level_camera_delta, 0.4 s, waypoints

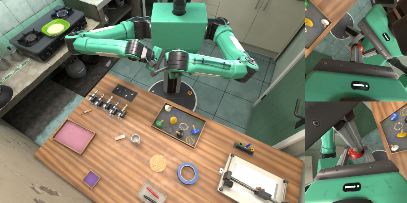R 64 644 599, 81 59 6, -44 66 -60, 48. L 54 624 571, -8 80 60, -19 -60 78, 0. Base. Camera 1035, -4 85 52, 100 5 0

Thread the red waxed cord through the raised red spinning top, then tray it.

R501500501500500500490 L499499499500500500500 B500500500
